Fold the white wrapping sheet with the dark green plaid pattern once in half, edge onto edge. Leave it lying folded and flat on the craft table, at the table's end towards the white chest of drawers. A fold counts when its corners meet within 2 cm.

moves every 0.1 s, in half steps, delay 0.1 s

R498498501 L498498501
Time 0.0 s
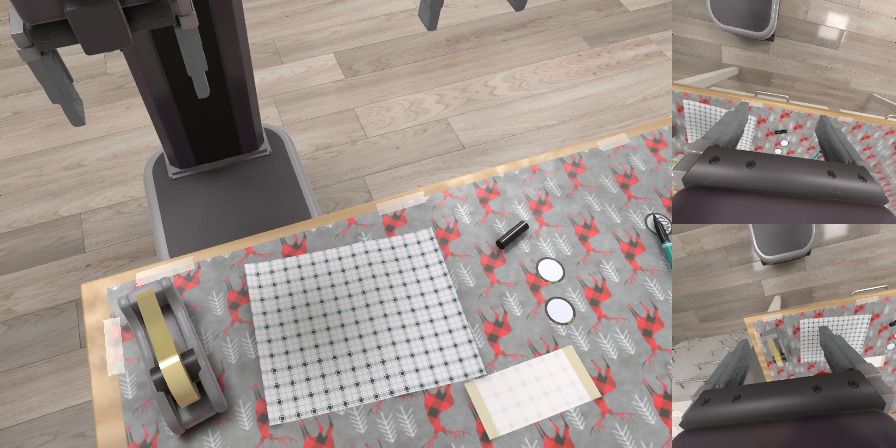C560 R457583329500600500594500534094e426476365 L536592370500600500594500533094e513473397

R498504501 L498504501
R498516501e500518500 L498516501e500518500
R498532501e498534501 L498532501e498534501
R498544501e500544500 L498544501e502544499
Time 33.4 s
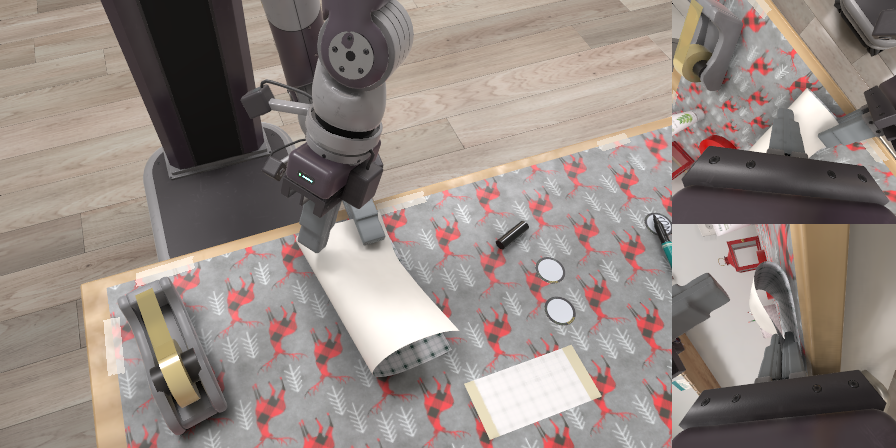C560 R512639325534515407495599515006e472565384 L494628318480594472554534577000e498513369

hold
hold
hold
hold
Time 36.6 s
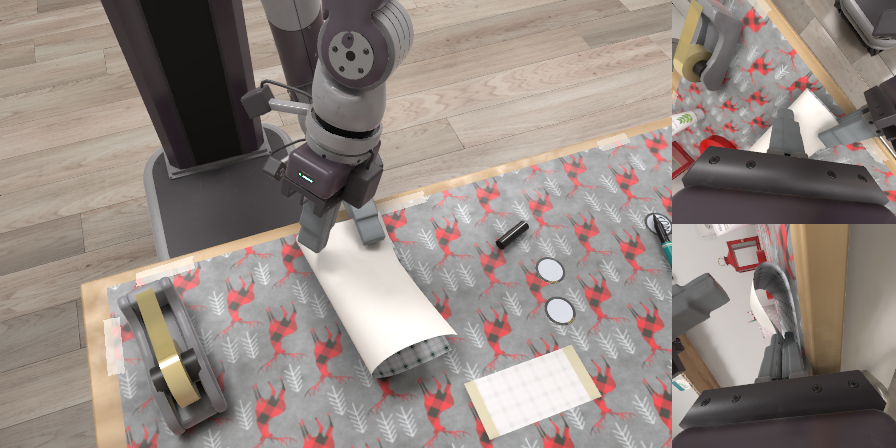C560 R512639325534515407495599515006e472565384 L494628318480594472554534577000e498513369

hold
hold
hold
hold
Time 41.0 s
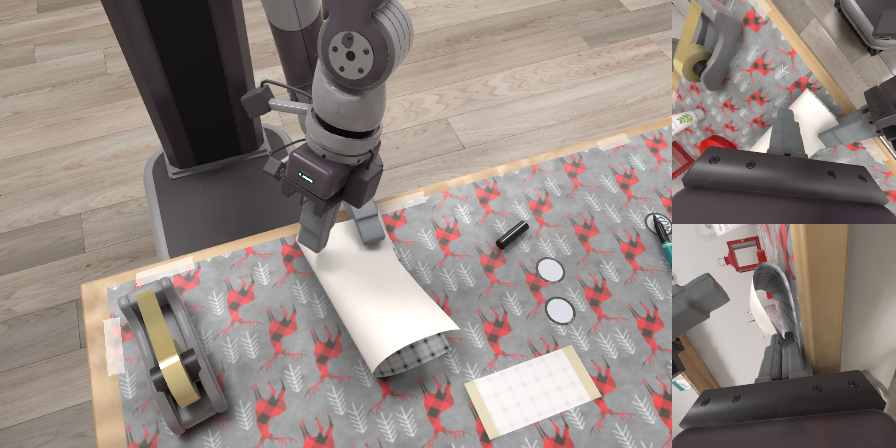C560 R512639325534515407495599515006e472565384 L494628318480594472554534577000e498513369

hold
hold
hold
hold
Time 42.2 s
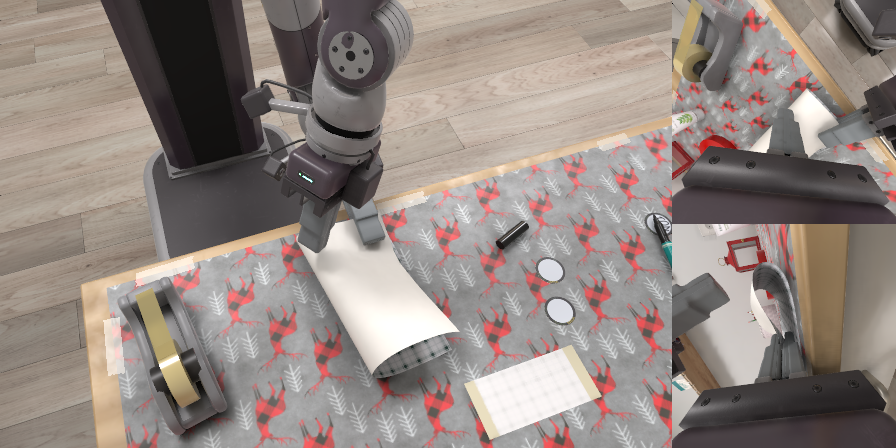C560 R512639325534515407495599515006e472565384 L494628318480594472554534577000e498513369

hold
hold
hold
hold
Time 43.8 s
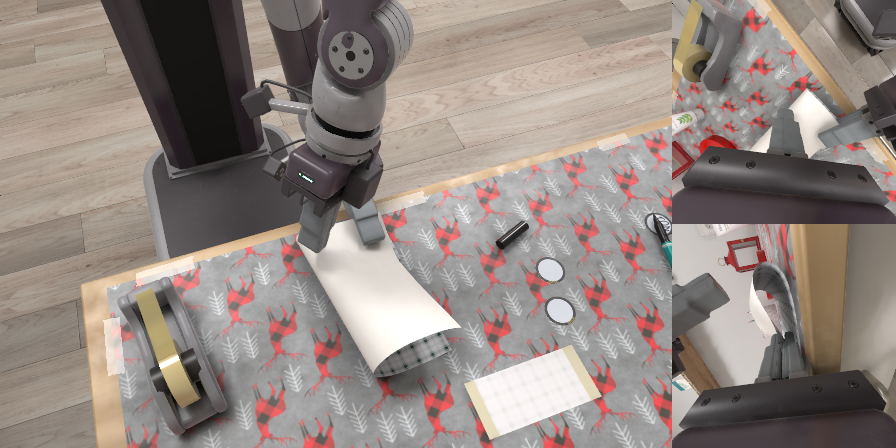C560 R512639325534516407495599515006e472565384 L494628318480594472554534577000e498513369

hold
hold
hold
hold
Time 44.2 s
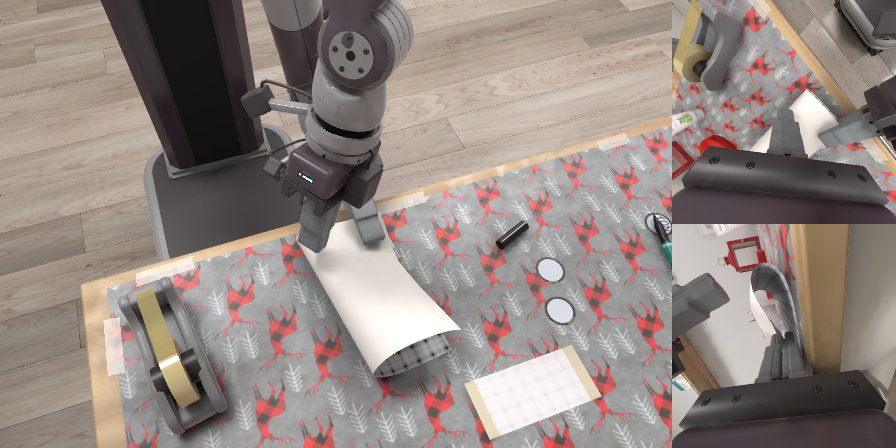C560 R512639325534515407495599515006e472565384 L494628318480594472554534577000e498513369

hold
hold
hold
hold
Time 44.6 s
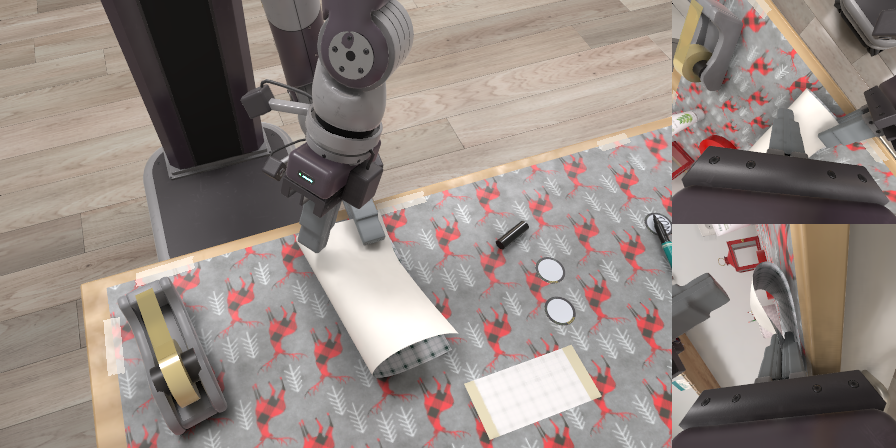C560 R512639325534515407495599515006e472565384 L494628318480594472554534577000e498513369

hold
hold
hold
hold
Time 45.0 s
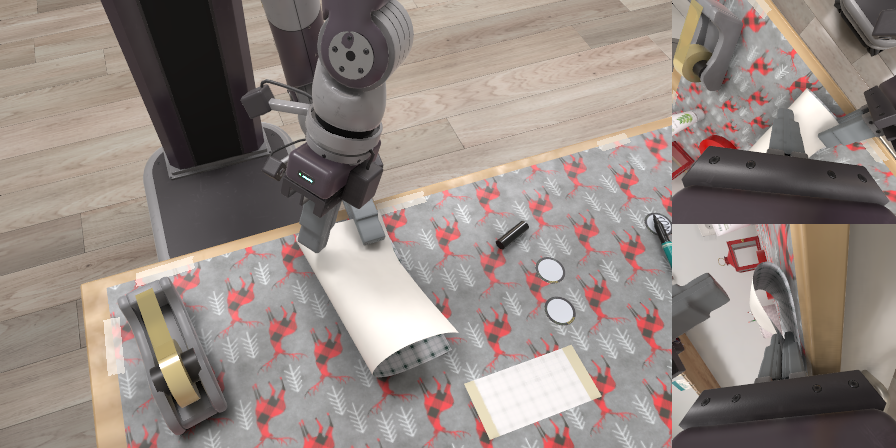C560 R512639325534515407495599515006e472565384 L494628318480594472554534577000e498513369

hold
hold
hold
hold
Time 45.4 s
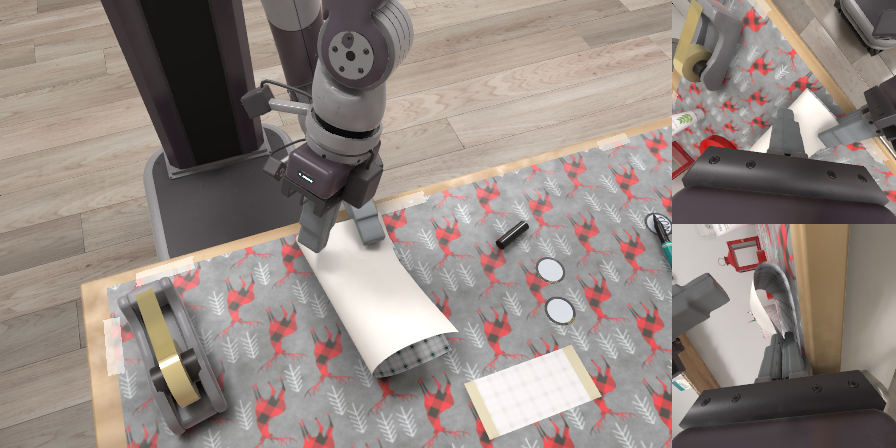C560 R512639325534515407495599515006e472565384 L494628318480594472554534577000e498513369

hold
hold
hold
hold
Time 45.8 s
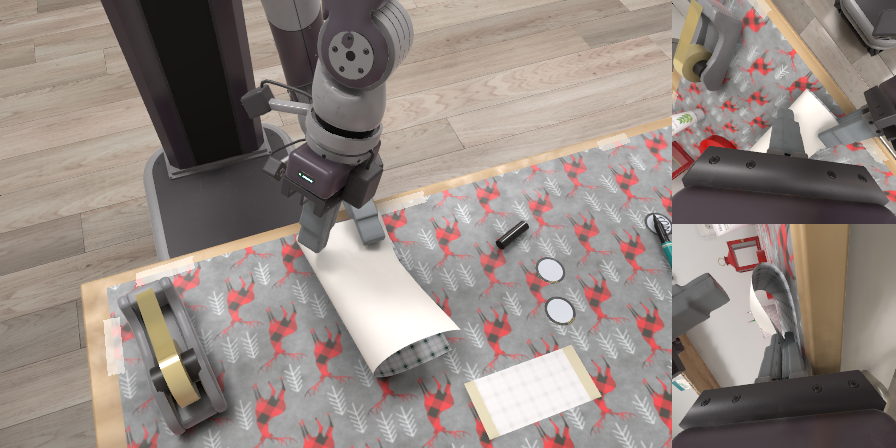C560 R512639325534515407495599515006e472565384 L494628318480594472554534577000e498513369

hold
hold
hold
hold
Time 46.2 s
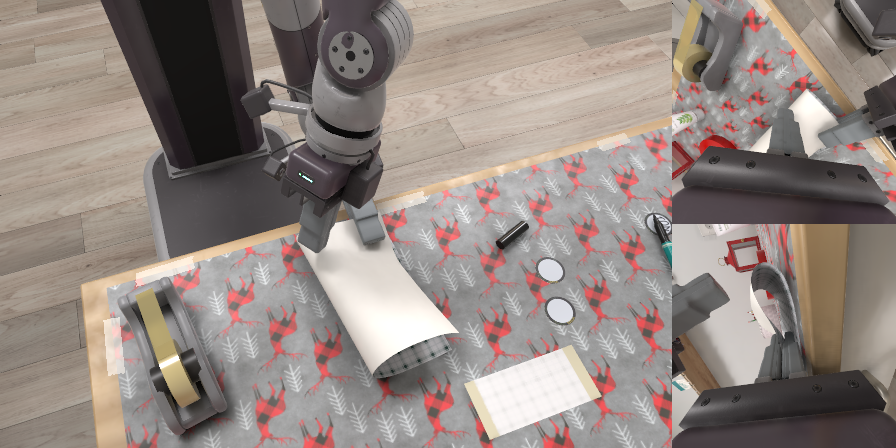C560 R512639325534516407495599515006e472565384 L494628318480594472554534577000e498513369

hold
hold
hold
hold
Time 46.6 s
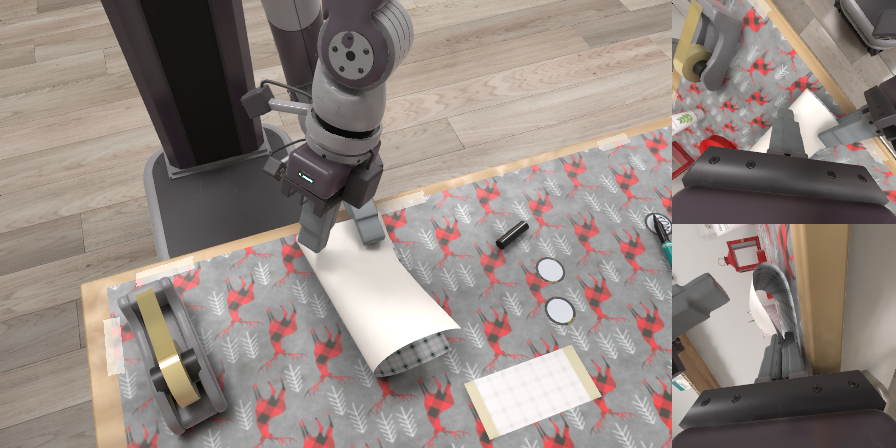C560 R512639325534515407495599515006e472565384 L494628318480594472554534577000e498513369

hold
hold
hold
hold
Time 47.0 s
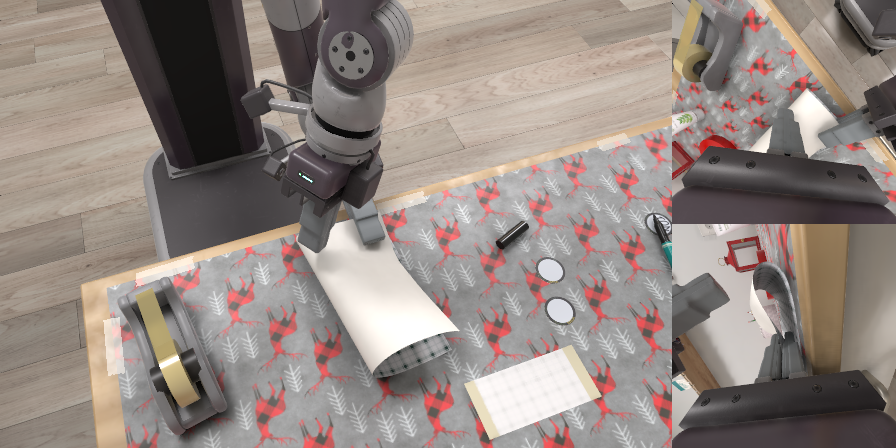C560 R512639325534516407495599515006e472565384 L494628318480594472554534577000e498513369

hold
hold
hold
hold
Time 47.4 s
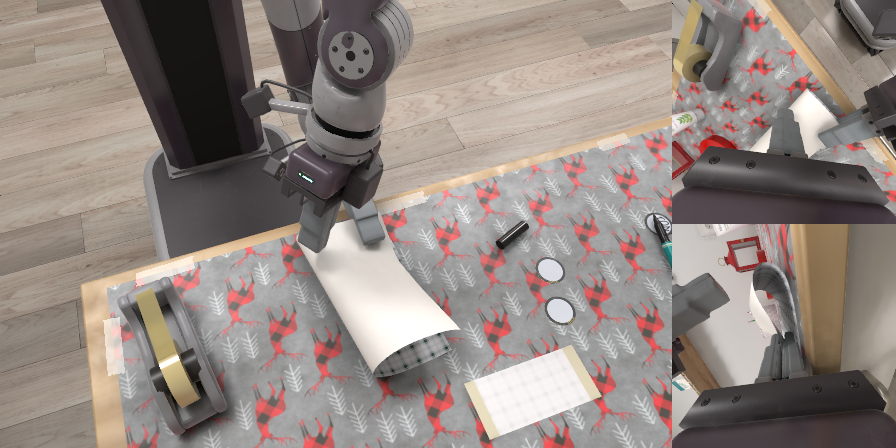C560 R512639325534516407495599515006e472565384 L494628318480594472554534577000e498513369

hold
hold
hold
hold
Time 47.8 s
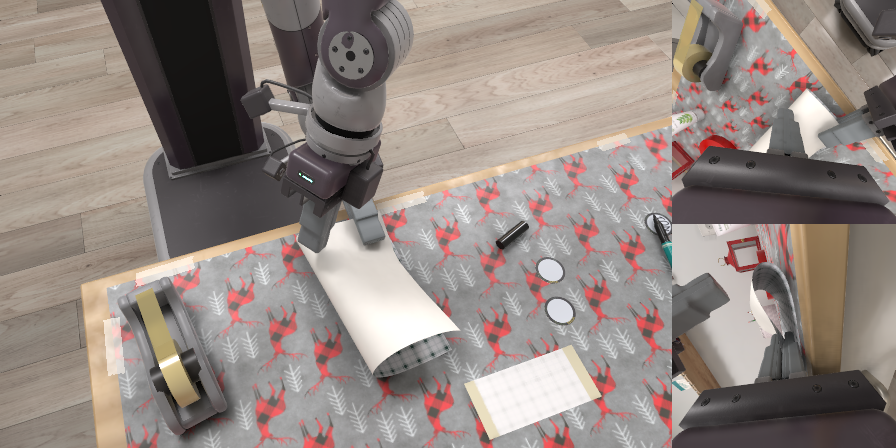C560 R512639325534515407495599515006e472565384 L494628318480594472554534577000e498513369

hold
hold
hold
hold
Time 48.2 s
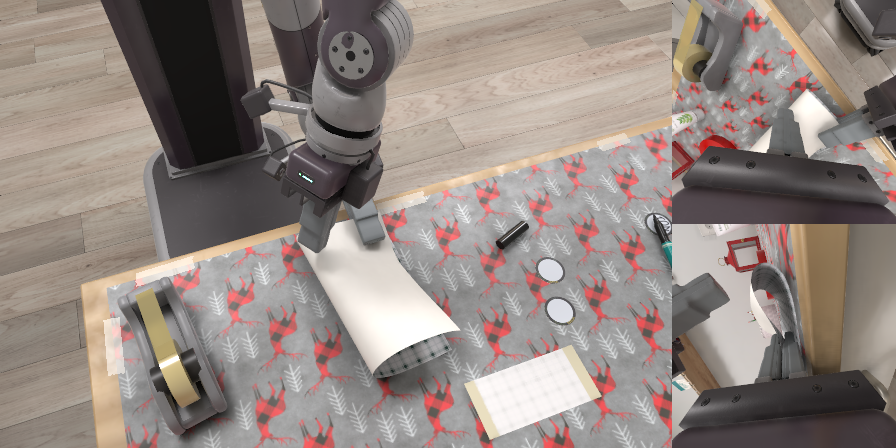C560 R512639325534516407495599515006e472565384 L494628318480594472554534577000e498513369

hold
hold
hold
hold
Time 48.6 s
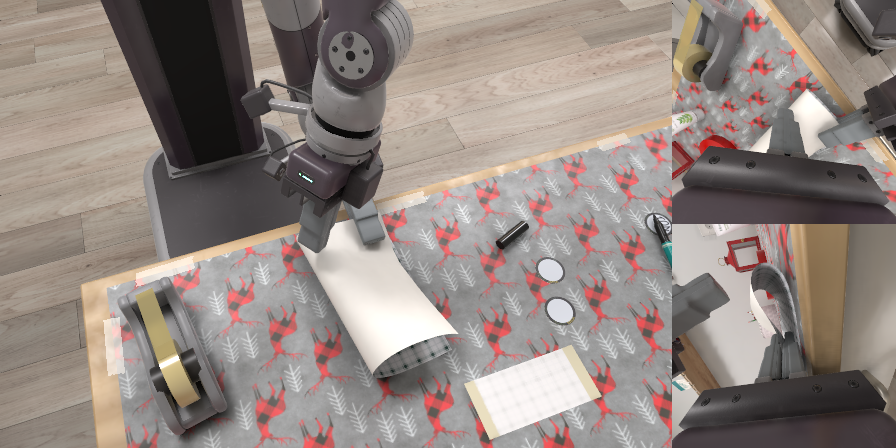C560 R512639325534516407495599515006e472565384 L494628318480594472554534577000e498513369

hold
hold
hold
hold
